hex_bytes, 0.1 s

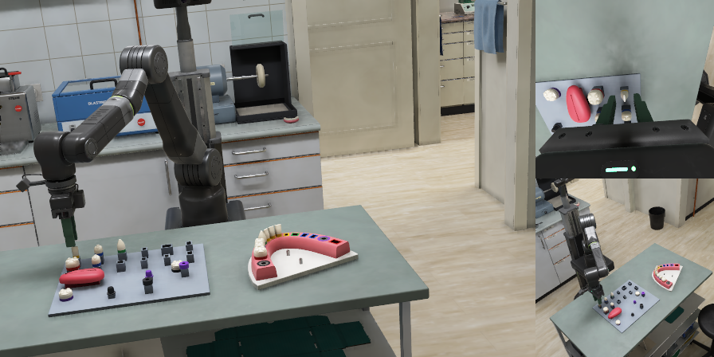R -520 607 1585, 0 100 0, -14 0 99, 32. Base. Camera 1567, -3 30 95, 100 8 0

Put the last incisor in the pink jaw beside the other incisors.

7F47FE801800800800B62800800800
